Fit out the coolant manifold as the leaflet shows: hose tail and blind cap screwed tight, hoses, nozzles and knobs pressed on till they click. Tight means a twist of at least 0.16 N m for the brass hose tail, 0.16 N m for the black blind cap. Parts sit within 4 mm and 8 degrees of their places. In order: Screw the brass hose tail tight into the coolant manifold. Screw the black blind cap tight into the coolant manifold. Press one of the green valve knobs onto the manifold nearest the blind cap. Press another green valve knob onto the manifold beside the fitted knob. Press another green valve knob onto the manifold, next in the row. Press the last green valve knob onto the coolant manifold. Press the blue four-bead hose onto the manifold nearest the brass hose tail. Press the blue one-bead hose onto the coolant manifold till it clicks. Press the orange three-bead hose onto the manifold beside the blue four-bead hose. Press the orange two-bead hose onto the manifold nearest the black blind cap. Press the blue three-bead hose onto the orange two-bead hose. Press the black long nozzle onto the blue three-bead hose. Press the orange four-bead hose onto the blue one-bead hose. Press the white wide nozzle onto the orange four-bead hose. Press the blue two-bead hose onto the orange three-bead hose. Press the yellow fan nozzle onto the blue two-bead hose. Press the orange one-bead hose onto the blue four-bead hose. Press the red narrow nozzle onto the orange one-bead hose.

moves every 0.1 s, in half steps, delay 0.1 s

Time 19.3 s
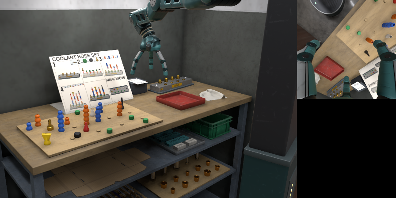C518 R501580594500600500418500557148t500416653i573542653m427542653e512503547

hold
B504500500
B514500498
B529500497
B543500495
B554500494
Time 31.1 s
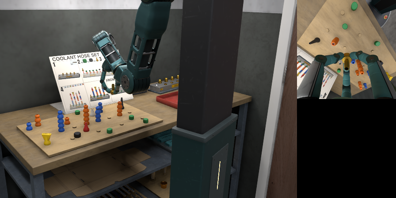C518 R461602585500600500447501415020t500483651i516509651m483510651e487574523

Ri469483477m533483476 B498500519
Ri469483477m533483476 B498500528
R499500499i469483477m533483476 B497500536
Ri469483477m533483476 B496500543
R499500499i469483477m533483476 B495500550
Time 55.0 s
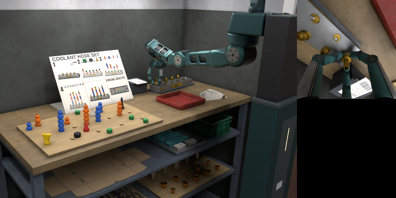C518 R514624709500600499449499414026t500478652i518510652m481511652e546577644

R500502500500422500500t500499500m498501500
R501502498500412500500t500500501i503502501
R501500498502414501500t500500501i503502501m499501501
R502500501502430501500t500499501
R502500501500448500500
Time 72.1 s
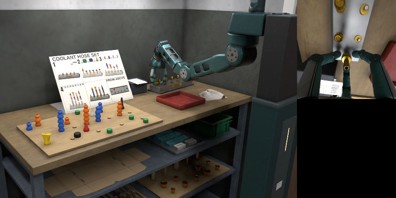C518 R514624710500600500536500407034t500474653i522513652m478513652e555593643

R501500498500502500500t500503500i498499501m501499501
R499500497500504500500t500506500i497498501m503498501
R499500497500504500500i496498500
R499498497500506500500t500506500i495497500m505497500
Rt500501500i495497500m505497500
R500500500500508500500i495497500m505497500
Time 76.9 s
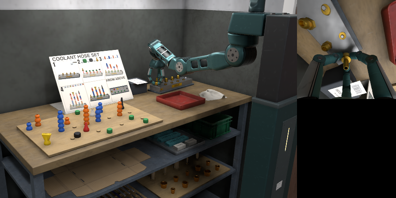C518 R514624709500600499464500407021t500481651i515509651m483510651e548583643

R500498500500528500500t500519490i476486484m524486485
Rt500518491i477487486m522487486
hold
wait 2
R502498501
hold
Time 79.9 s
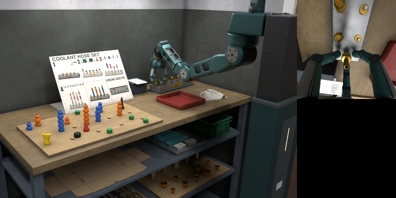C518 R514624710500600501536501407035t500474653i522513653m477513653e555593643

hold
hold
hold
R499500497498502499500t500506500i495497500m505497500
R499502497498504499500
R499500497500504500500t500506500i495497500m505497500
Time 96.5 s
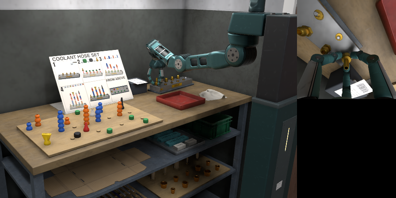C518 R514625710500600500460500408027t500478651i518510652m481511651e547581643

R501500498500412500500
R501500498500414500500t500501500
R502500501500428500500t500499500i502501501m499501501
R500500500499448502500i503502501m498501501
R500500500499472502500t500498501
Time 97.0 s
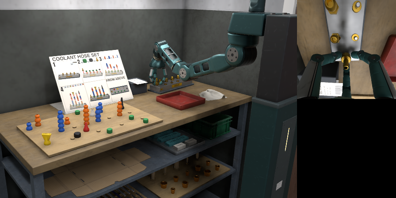C518 R514624710501600500528500404030t500477652i520511652m479512652e553592643

Rt500498501
R500500500500498500500
hold
hold
R500502500500502500500t500503500i498499500m502499500
R498502499500504500500t500505500i496498500m504498500
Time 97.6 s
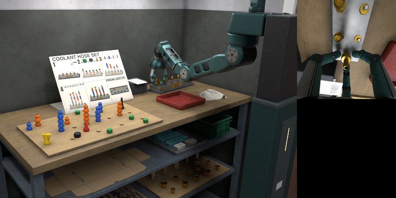C518 R514624710500600500536500407034t500475652i522513652m478513652e555593643

R498500499500506500500t500505500
R498500499500506500500t500505500i496498500m504498500
R501500498500506500500t500501500i496498500m504498500
R501500498500506500500t500500499i496498500m501500500
R501500498500518500500t500511495i488493494m513493494
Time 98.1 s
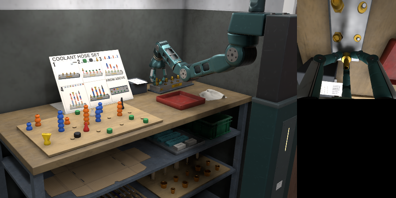C518 R514625709500600500532500405025t500478653i518510653m482510653e554593643

R500500500500534500500t500523489i477487485m525486484
R500500500500558500500t500524488i475486483m527484482
R500498500500576500500t500522489i478487485m524486484
R500498500500586500500i479487486
R500498500500586500500t500524487i476486483m526484481
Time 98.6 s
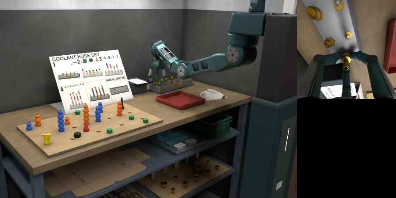C518 R514625709500600500486500401021t500480652i516509651m483510652e551590642

R500498500501572498500t500526485i473484480m529482478
R500498500501552498500t500528483i470482477m532481475
R500498500500528500500t500523488i476486484m526484482
Rt500520490i479487486m523486485
Ri479487486m523486485
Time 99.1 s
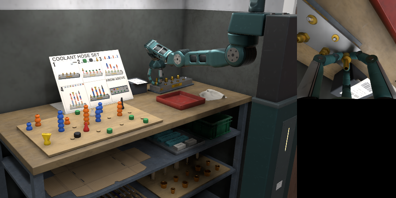C518 R514625709500600500442500418021t500481652i516509651m484509652e546575644

Rm523486485
hold
Rt500521489i477486485m524485484
Rm524485484
R502496501t500522489i476486484m525484483
Rt500522488i476485483m525484482
Rt500523488i475485483m526483482
Ri474484482m527483481
Ri474484482m527483481
Rt500512494i486491492m515491492
R500496500500498500500t500499500i499500500m501500500
R500496500500496500500i501500500m499500500
R500496500500494500500t500499500i501501500m499501500
R503498499500486500500t500498499i501501499m499501499
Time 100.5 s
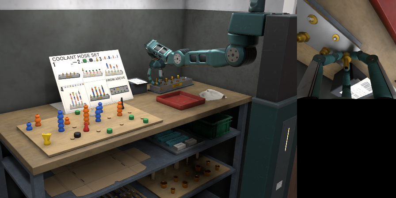C518 R514625710500600500444500417025t500479652i518510652m482510653e546574644

R501500498500474500500i501501499m498501499
R501502498500454500500t500497500i502501499m498501499
R500502500500432500500i502501500m498501500
R500502500500416500500t500498501i502501501
R500500500500412500500i502501501m498501501
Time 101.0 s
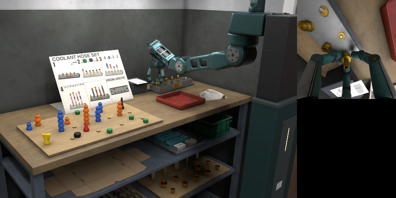C518 R514624709500600500473500404030t500476652i520511651m480512652e549585643

R502500501500420500500i502501501
R502500501500438500500t500499500
R500500500500460500500
R500500500499482502500
hold
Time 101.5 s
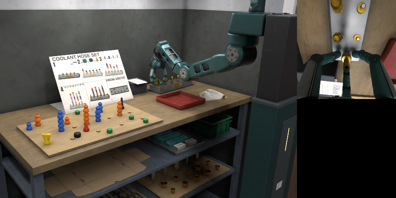C518 R514624710501600500534500406034t500475652i522513652m478513652e554593643

hold
hold
hold
R501502498
hold
R500502500
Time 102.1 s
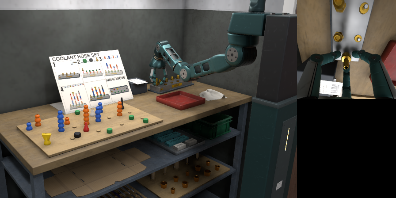C518 R514625709500600500535500406034t500474652i522513652m478513652e555593643

hold
R500500500
hold
Rt500505500i496498500m504498500
R500498500500502500500
R500498500500504500500i496498500m504497500
R498500499500506500500t500499500i496498500m504497500
Rt500499500i496498500m502499500
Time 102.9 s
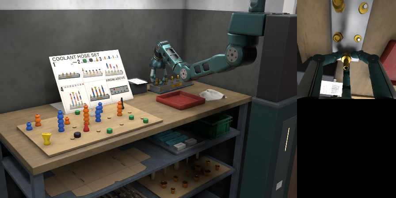C518 R514625710500600500534500406027t500478653i519511652m481511653e555593643

R500500500501504498500t500501500i499500500
R500500500500512500500t500512495i487492492m514492492
R500500500500526500500t500523489i475485483m526485483
R500500500500546500500t500529484i467481474m534481474
R500498500500568500500t500527484i468482476
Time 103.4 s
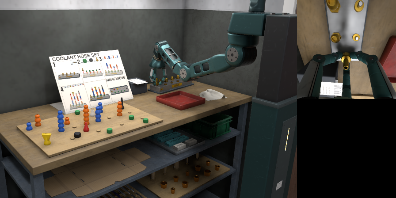C518 R514625709500600500524500403022t500479652i516509651m483510652e554593643

R500498500500582500500
R500498500501586498500t500526485
R500498500501578498500
R500496500501562498500
R503496499503538499500
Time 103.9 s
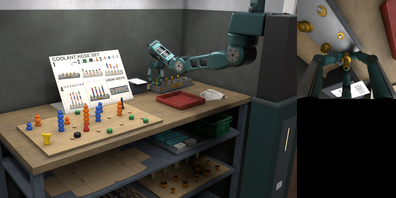C518 R514625709500600500458500409020t500481651i516509651m484509652e547581643

R503496499502516501500
R503496499500504500500
hold
hold
hold
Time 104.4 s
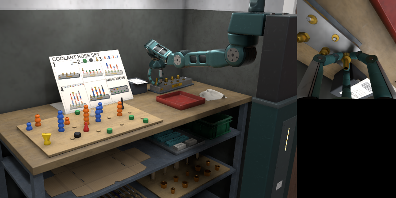C518 R514625709500600501443500418020t500481651i516509651m484509652e546576644

R502498501500498500500t500514494i483490491m518490490
R502498501500496500500t500501500i499500500m501500500
R502498501500496500500t500499500i501500500m499500500
R502498501500494500500t500499500m499501500
R500500500500480500500t500498499i501501499m499500499
R500500500500464500500t500498499i501501499m499501499
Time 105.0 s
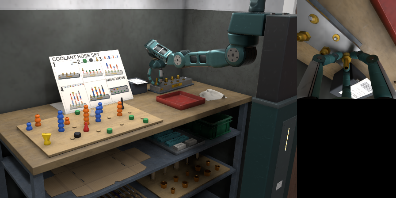C518 R514625710500600501446501416025t500479652i518510652m481511653e546576644

R501500498500442500500t500497499i502501499m498501499
R501500498500422500500t500498500
R500502500498412499500i502501500m498501500
R500500500498414499500t500499501i502501501m498501501
R502500501499430502500t500499501i502501501
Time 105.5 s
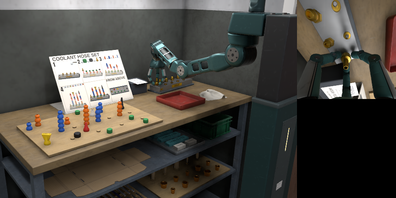C518 R514625709501600500497500400031t500476651i520511651m479512652e551590642

R500500500499448502500t500499501i502501501
R500500500500472500500
R500500500500490500500
hold
hold
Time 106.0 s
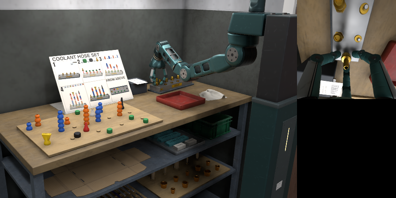C518 R514625709500600500536500407034t500474652i522513652m478513652e555593643

R500500500500502500500t500503500i498499500m502499500
R500500500500504500500t500505500i496498500m504498500
R501500498500504500500t500505500
R501500498500504500500t500505500i496498500m504497500
R500500500500506500500t500501500i496498500m504497500
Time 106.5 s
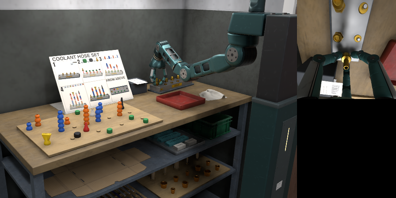C518 R514625709500600500534500406027t500479653i519511652m481511652e555593643

R500500500500508500500i496498500m505497500
R500500500500518500500t500502499i499500500m501499499
R500502500500534500500t500513494i487493493m514492492
R500502500500558500500t500523488i475486483m526485482
R500500500500576500500t500530483i467481474m534480474
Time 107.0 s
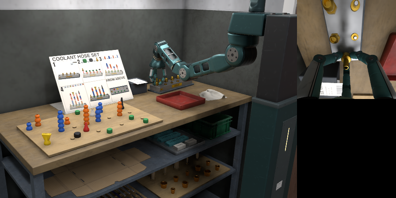C518 R514625709500600500516500401022t500480652i516509652m483510652e553592643

R500498500500586500500t500526486i471483479m531482478
R500498500500584500500t500527485i470482478m531482477
R500498500501570498500t500528484i469482476m532481475
R500498500501552498500
R501498498500528500500t500522488i474485482m527484482
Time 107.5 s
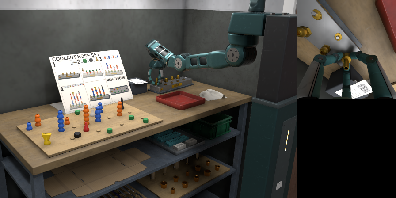C518 R514625709500600500450500414020t500481652i516509651m484509652e547580643

R503498499500510500500t500520490i477487485m524486485
hold
hold
R500498500498498499500t500516492i481489489m520488488
R500498500498496499500t500506498i493496497m507496497
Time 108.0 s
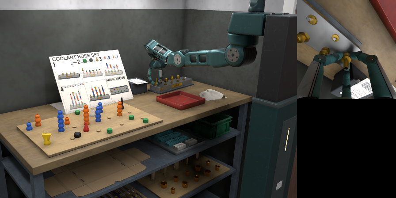C518 R514625709500600500443500418021t500481652i516509651m484509652e546575644

R500498500500496500500t500499500i501500500m499500500
R500498500500492500500t500499500
R500500500500480500500t500498500i501501500m499501500
R502500501499464502500t500498499i501501499m499501499
R503500499499442502500t500496499i503502499m497502499
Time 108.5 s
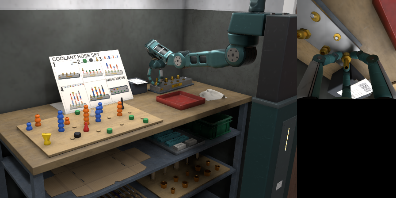C518 R514625709500600500452500412026t500478653i518510652m481511652e546577644

R501500498500424500500
R500502500502414501500t500498500m497502500
R500500500502414501500i502501501
R502500501500428500500
R500500500500446500500t500499501
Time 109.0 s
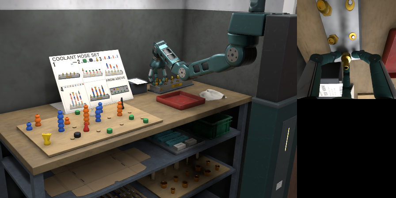C518 R514625709500600500518500402033t500475652i521512652m478513652e552592642

R500500500500472500500
R500500500500490500500i501500500
Rm500500501
hold
Rt500503500i498499501m501499501
R501500498499502502500t500506500i496498501m505497500
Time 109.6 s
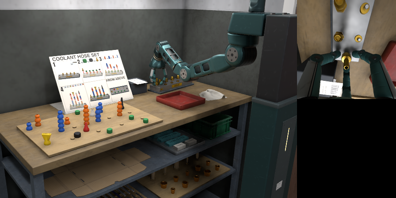C518 R514625710500600500536500407035t500474653i522513652m477513653e555593643

R501500498499504502500i496498500
R502500501500506500500t500506500i495497500m505497500
R500500500500506500500t500501500i495497500m505497500
R500500500500504500500i495497500m501500500
R501502498500506500500t500507497i493496496m508496496
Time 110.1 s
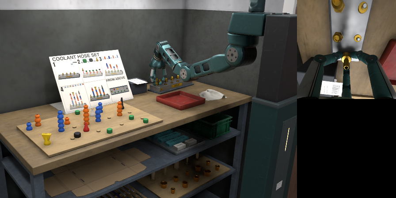C518 R514625709500600500533500405025t500479653i518510653m482510653e555593643

R500502500498520499500t500519491i480489487m520488487
R500502500498536499500t500524488i475486483m526485483
R500500500501558498500
R501498498501576498500t500521489i477486485
R501498498500586500500m525485484
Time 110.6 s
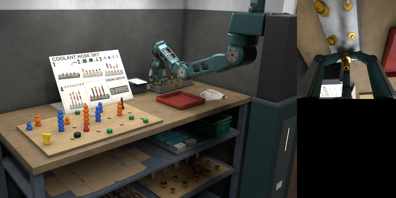C518 R514625709500600500501500400021t500481652i516509652m483510652e552591642

R500498500500584500500t500524487i474485482m528483481
R500498500501570498500t500526485i471483478m531482478
R500498500499552497500t500529483i468481475m533480474
R503498499500528500500
R503498499500510500500t500528483
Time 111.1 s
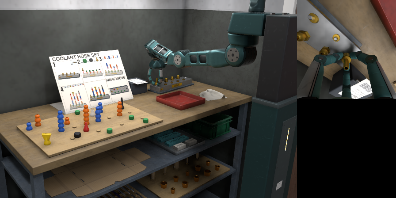C518 R514625709500600499444500417020t500481652i515509652m484509652e546575644

hold
hold
R500498500500498500500t500522489i475485483m526484483
R500498500500496500500t500508497i491495496m510494496
R500498500500496500500t500499500i501500500m499500500
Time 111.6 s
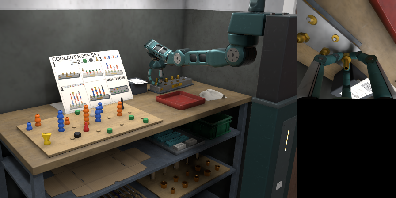C518 R514625709500600500443500418021t500481652i516509652m483510652e546574644

R502498501500492500500t500499500
R502500501500480500500t500498499i501501499m499501499
R500500500500464500500t500498499i501501499m499501499
R501500498500442500500t500495500i504502500m497502500
R501500498499424502500i505503500m496502500
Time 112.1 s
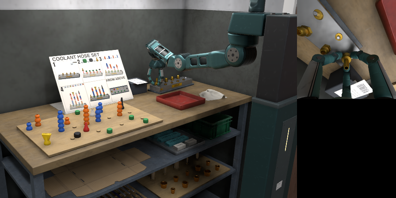C518 R514625710501600500460500408027t500478652i518511652m481511652e547580643

R500502500499414502500
R500500500500414500500
R502500501500428500500
R502500501502446501500
R500500500502472501500
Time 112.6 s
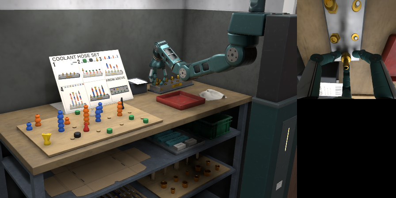C518 R514625710501600500528500404036t500474652i523513652m477513652e553592643

R501502498500490500500
hold
R500500500
Rt500503500i499499500m502499500
R500498500499502502500t500505500i497498500m504498500
R500498500499504502500t500505500
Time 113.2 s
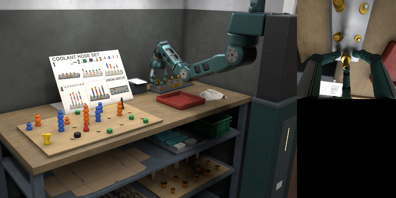C518 R514625709500600500536500407034t500476652i523513652m478513652e555594643

R499498502500506500500t500505500i497498500m504498500
Rt500500499i497498500m504498500
R500500500500504500500i497498500m504498500
R501500498500508500500t500499500i497498501m499500500
R501500498500520500500i499499500
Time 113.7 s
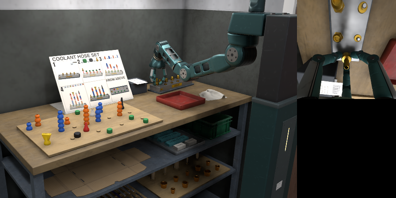C518 R514625710500600500532500405026t500478652i518511652m482511653e554593643

R500500500500534500500t500510496i488493494m514492493
R499500502498556499500t500519491i478488486m525486486
R500500500498576499500t500513494i485491491m518490491
R500498500501586498500t500514494i483490490m520489489
R500498500501584498500t500517491i480488487m523487486
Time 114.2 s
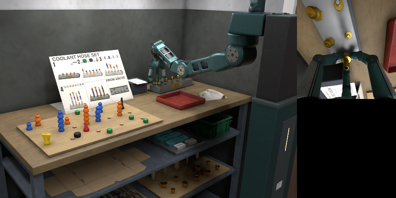C518 R514625709500600499486499401022t500480652i516509651m483510652e551589643

R500498500501570498500t500519490i477486485m526485483
R500498500501550498500t500522488i474485482m529483480
R502498501501528498500t500517491i478487486m524486485
R502498501500510500500
hold
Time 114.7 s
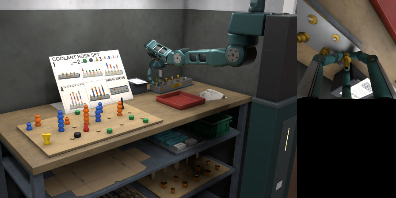C518 R514625709501600500443500418021t500481651i516509651m484510652e545573644

hold
R502498501500498500500t500509496i489493494m513493494
R500498500500496500500t500499500i499500500m501500500
R500498500500496500500i501500500m499500500
R500498500500492500500t500499500i501501500m499501500
